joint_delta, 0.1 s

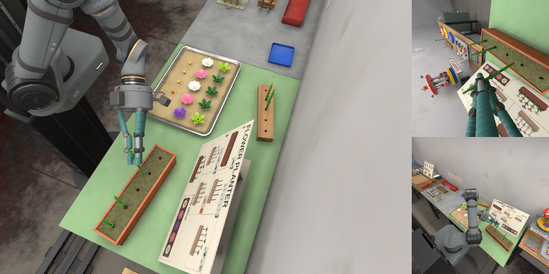R joints 48 -94 30 136 141 -78 68, 450 -159 222, 35 -79 -50, -63 19 -75, 13. Torso joints 779. Base. Camera 715 -353 871, -15 45 -88, 93 37 3

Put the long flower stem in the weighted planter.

R534528510507462516509495 B500500500
